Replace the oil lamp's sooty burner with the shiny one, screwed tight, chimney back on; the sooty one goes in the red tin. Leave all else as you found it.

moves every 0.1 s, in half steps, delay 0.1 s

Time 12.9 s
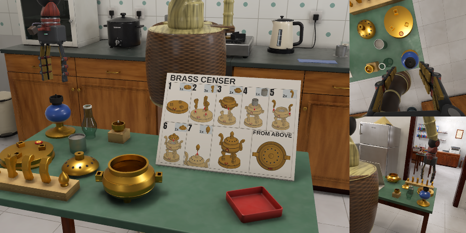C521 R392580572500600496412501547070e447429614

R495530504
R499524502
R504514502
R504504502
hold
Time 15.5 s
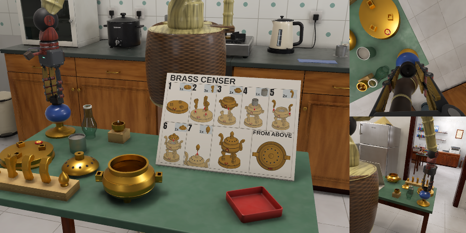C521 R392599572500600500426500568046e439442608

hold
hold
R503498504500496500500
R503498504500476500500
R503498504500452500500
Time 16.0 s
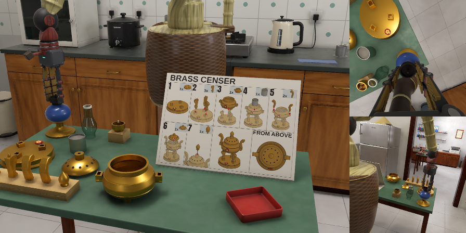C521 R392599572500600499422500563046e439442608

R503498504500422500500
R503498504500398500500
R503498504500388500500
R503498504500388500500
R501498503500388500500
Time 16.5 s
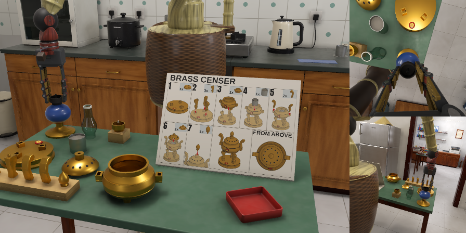C521 R392599572500600500401500483046e440442608

R501498503500386500500
R501498503500386500500
R501498503500388500500
R501498503498388499500
R501498503498386499500
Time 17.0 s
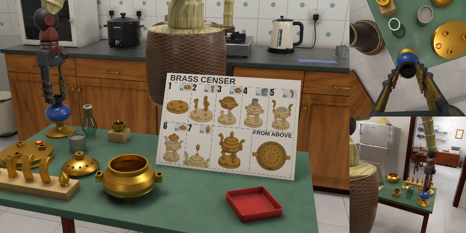C521 R392599572500600500462500408046e440443608

R501498503500386500500
R502498501500388500500
R502498501500388500500
R502498501499388502500
R502498501498388499500
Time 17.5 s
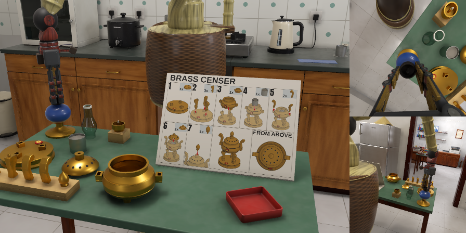C521 R392599572500600500558500419046e440443608

R502498501498388499500
R502498501498390499500
R502498501498390499500
R502498501498388499500
R502498501498388499500
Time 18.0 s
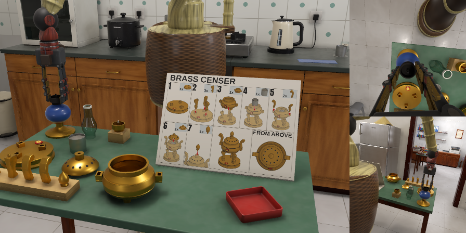C521 R392599572499600500600501506046e440443608

R504498502498390499500
R504498502498390499500
R504498502501388498500
R504498502501388498500
R504498502500388500500
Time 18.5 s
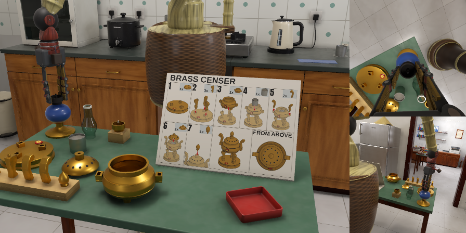C521 R392599572500600500548500588046e440443608

R504498502500388500500
R504498502500388500500
R504498502500396500500
R503498504500434500500
R503498504500474500500
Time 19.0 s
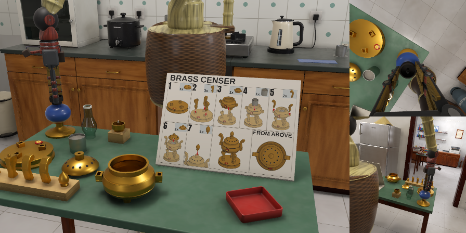C521 R392599572500600500463500593046e440443608

hold
hold
R503498504500502500512
hold
hold
R503498504500506500500
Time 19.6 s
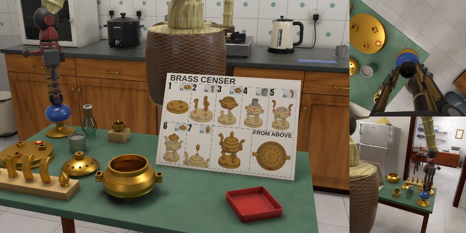C521 R392599572500600500461500592047e440443608

R502496501500546500500
R500496500500588500500
R502496501500610500500
R502498501500616500500
R502498501500616500500
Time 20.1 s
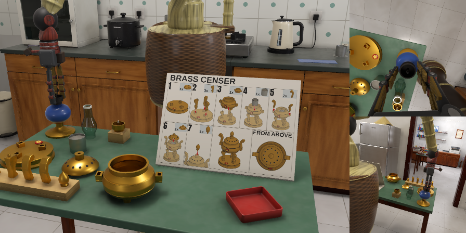C521 R392599572500600500523500597058e440443608

R502498501502616501500
R503496504502616501500
R503496504500614500500
R503496504500614500500
R502496501500616500500
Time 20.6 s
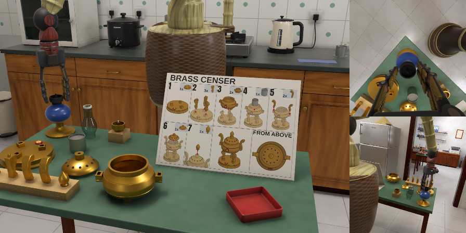C521 R392599572500600500596500529058e440443609

R502496501500616500500
R502498501500616500500
R503498504500616500500
R503496504502614501500
R501496503502614501500
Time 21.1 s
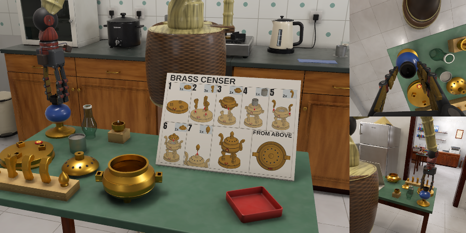C521 R392599572500600500573500431058e441443609

R502496501500616500500
R504498502500616500500
R502496501500616500500
R504498502500614500500
R504498502500614500500
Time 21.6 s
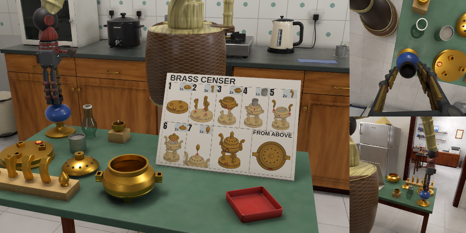C521 R391599572500600500477500403058e441443609

R503498504500616500500
R501496503500616500500
R503496504502616501500
R504496502502614501500
R503496499499614502500
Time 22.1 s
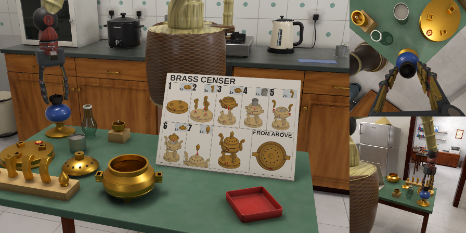C521 R392599572500600500404500471058e441444609

R502496501499616502500
R503498504500616500500
R503498504500608500500
R502498501500568500500
R502496501500526500500
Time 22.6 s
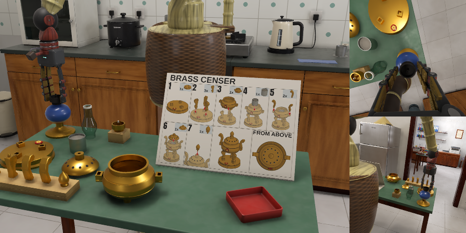C521 R392599572500600500423500564058e441444609

hold
R502496501500500500480
hold
hold
hold
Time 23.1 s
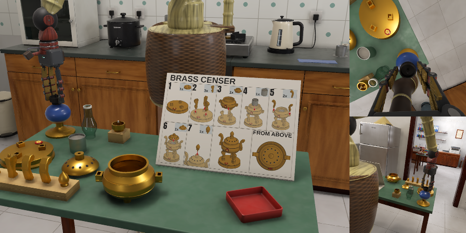C521 R392599572500600500426500568055e441444609

hold
hold
hold
hold
R503498504499492502500
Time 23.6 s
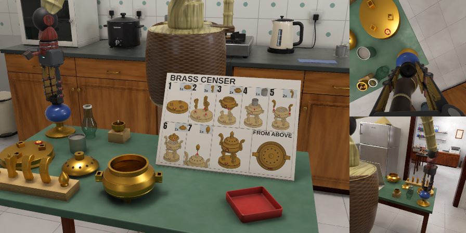C521 R392599572500600500426500567046e441444609

R503498504499454502500
R503498504500412500500
R503498504500388500500
R503498504500384500500
R501498503500384500500
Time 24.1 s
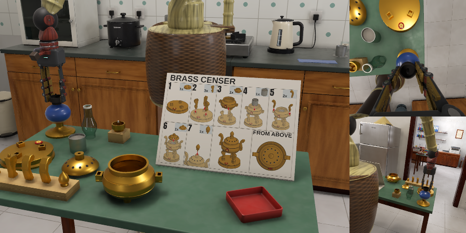C521 R392599572500600500401500511046e441444609

R501498503500384500500
R501498503500382500500
R501498503498382499500
R501498503498384499500
R501498503500384500500
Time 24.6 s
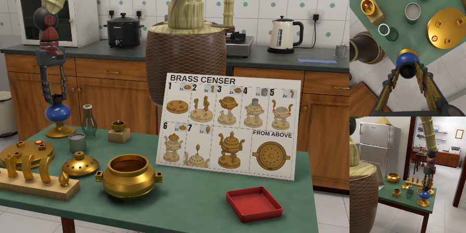C521 R392599572500600500441500420046e441444609

R501498503500384500500
R501498503500384500500
R501498503500384500500
R499498502498384499500
R500498500498384499500
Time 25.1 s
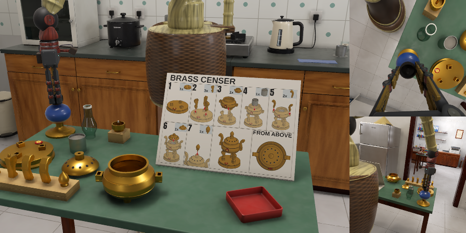C521 R392599572500600500540500408046e441444609

R502498501498384499500
R502498501498384499500
R502498501498384499500
R502498501498384499500
R502498501498384499500
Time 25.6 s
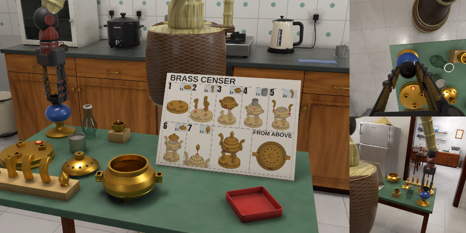C521 R392599572499600501599501489046e442444609

R502498501499384497500
R502498501499384497500
R504498502499386497500
R504498502499386497500
R504498502501384498500
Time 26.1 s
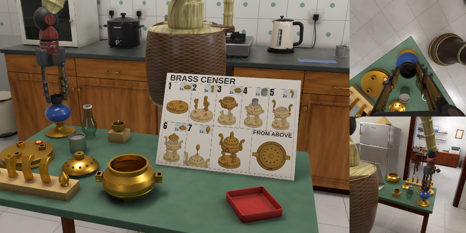C521 R391599572499600500560501580046e442444610

R504498502500384500500
R504498502500384500500
R504498502500392500500
R503498504500430500500
hold
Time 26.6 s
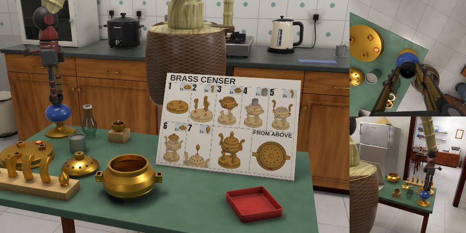C521 R391599572500600500466500594046e442444610

R503498504500496500500
hold
hold
R503498504500502500512
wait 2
R503498504500506500500
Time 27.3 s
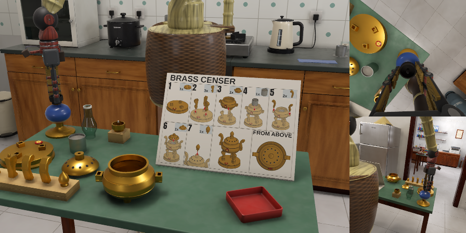C521 R391599572500600500462500592046e442444610

R503498504500544500500
R502496501500588500500
R503496499502612501500
R502496501502616501500
R502496501500614500500
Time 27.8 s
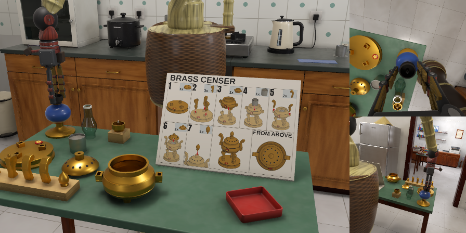C521 R392599572500600500513500599058e442444610

R501496503500614500500
R501498503500616500500
R502498501502616501500
R502496501502616501500
R502496501500614500500
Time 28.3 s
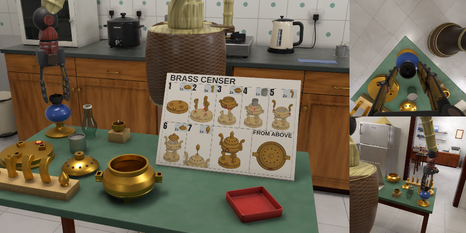C521 R392599572500600500596500529058e442444609

R503496504499616502500
R503496504500616500500
R504496502500614500500
R502498501500614500500
R502498501502616501500
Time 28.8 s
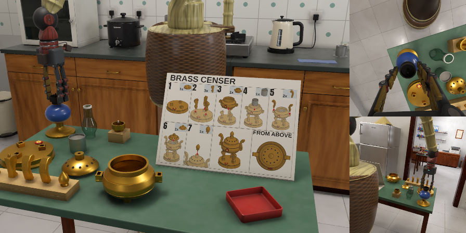C521 R392599572500600500573500432058e442444610

R504496502500616500500
R504496502500616500500
R503496504500616500500
R501498503500614500500
R503498504500614500500
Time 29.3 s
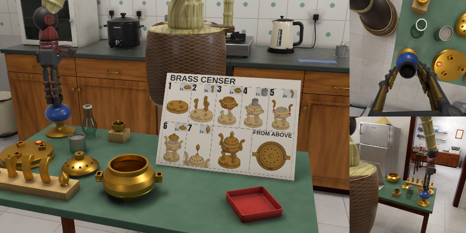C521 R392599572500600500477500403058e442444610

R502498501500616500500
R502496501500616500500
R504496502500614500500
R503496504502614501500
R502496501502616501500
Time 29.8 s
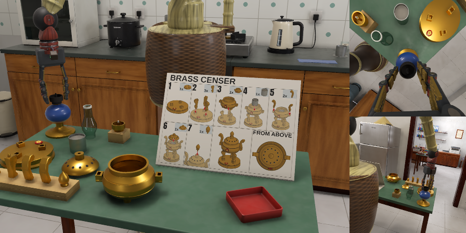C521 R392599572500600500408500460058e442444610

R502498501500616500500
R504498502500616500500
R503498504500608500500
R502496501499568502500
R502496501499526502500
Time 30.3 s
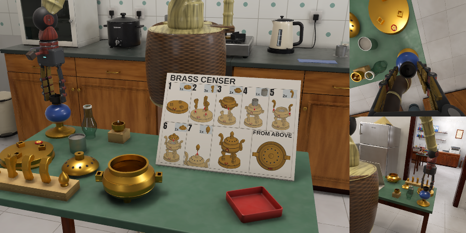C521 R392599572500600500423501564058e443445610

hold
R503498504500500500480
hold
hold
hold
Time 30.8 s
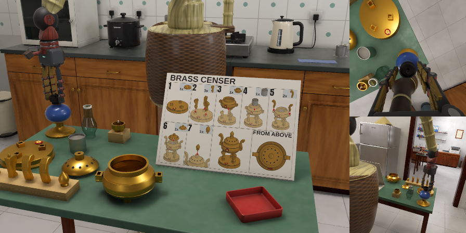C521 R392599572500600500426500568058e443445610

hold
hold
hold
hold
hold
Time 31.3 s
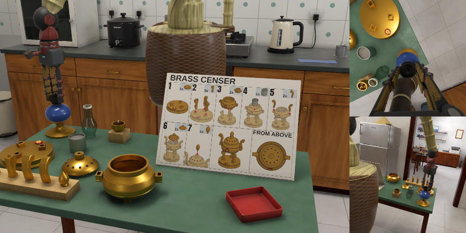C521 R392599572500600500426500567046e443445610

hold
R502496501500492500500
R502496501500452500500
R502496501500410500500
R502496501500390500500
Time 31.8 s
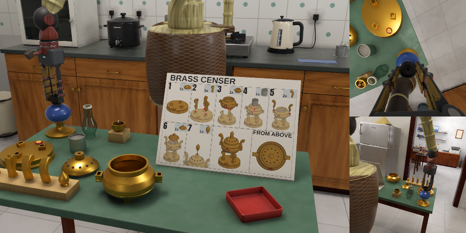C521 R392599572500600500413500549046e443445610

R502496501500386500500
R502496501500384500500
R502496501498384499500
R502496501498384499500
R502496501498386499500
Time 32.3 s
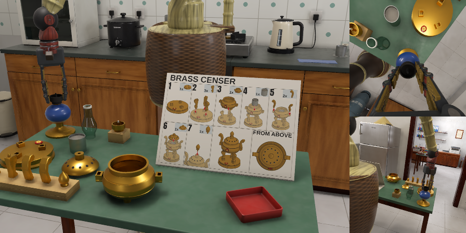C521 R392599572500600500413500450046e443445610

R502496501498386499500
R502496501498384499500
R502496501500384500500
R502496501500384500500
R502496501498386499500
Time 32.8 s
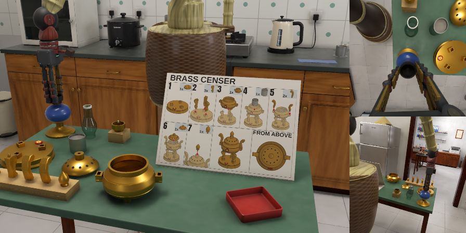C521 R392599572500600500489500401046e443445610

R504496502498386499500
R504496502498384499500
R504496502498384499500
R504496502498384499500
R504496502498384499500
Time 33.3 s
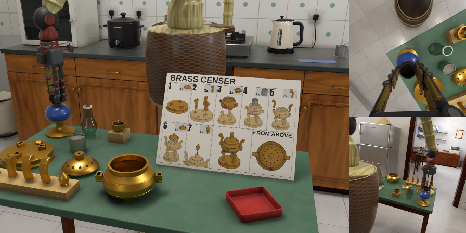C521 R392599572499600500586501449046e443445610

R504496502499386497500
R504498502499386497500
R504498502499384497500
R504498502501384498500
R504498502501384498500
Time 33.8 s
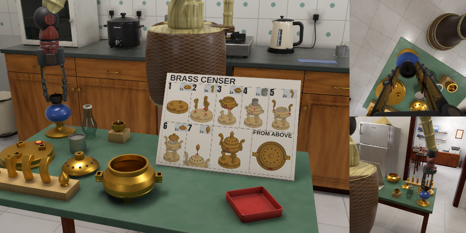C521 R392598572499600500587501549046e443445610

R503498504501384498500
R503498504501384498500
R501498503501384498500
R501498503500384500500
R502498501500392500500
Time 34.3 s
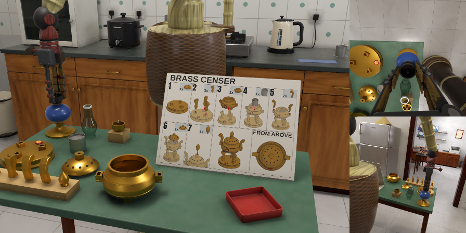C521 R392598572500600500501500600046e443445611

R502498501500432500500
R502498501500474500500
hold
hold
R501498503500502500512
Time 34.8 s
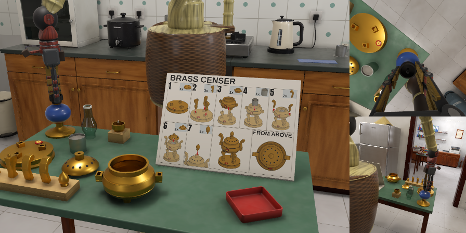C521 R392598572500600500461500592046e443445610

Re489502483
hold
R501498503500506500500
R503496504500540500500
R504496502500580500500
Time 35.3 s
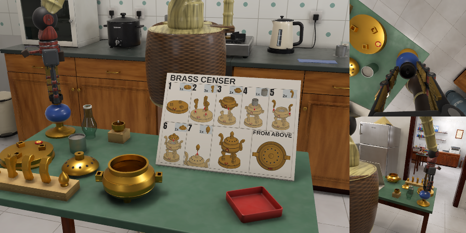C521 R391599572500600500472500596058e443444610

R504496502502602501500
R504498502502606501500
R504498502502604501500
R501496503499604502500
R501496503499606502500
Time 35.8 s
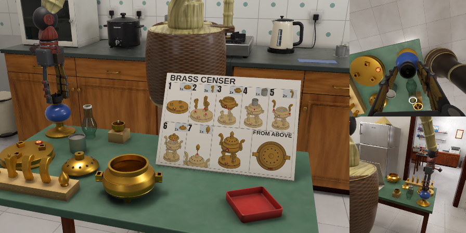C521 R392599572500600500553500585058e443445610

R503496504500606500500
R502498501500606500500
R502496501500604500500
R504498502500604500500
R502496501500598500500
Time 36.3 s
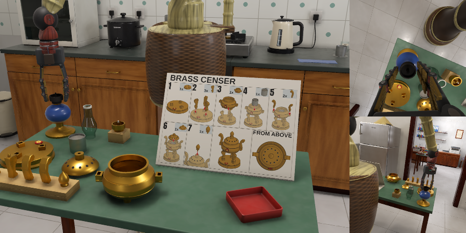C521 R392598572500600500600500497058e443444610

R502496501500564500500
R501496503
hold
R503498504500500500480
hold
hold
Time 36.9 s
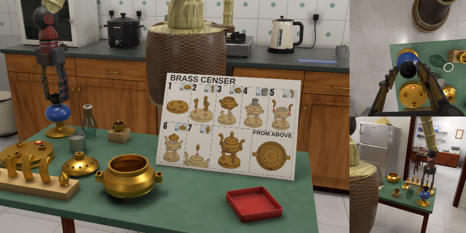C521 R391599572500600500595500468058e443445610

hold
hold
hold
hold
hold
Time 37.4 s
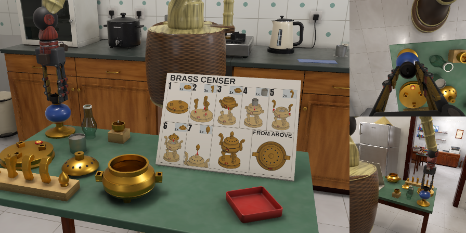C521 R392599572500600500595500469046e443445610

R502496501500492500500
R502496501500456500500
R502494501500418500500
R502494501500400500500
R502494501500396500500
